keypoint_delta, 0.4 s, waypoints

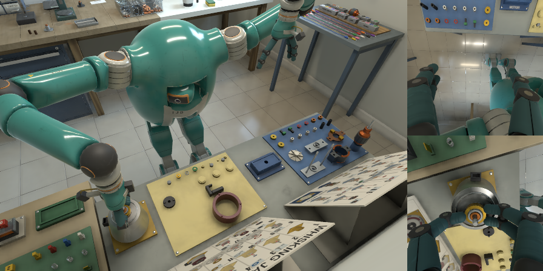R -211 623 299, -1 100 0, -28 0 96, 28, tips 0 -23 129, 12 21 130, -12 21 131. L 273 435 803, 0 100 0, -89 0 -46, 126, tips 0 75 145, 12 -74 147, -12 -74 147. Base. Camera 709, 1 72 69, 100 -1 0

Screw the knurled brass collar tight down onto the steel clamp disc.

R500500498503500519498499486t500516493i500485493m500485493 L500500500
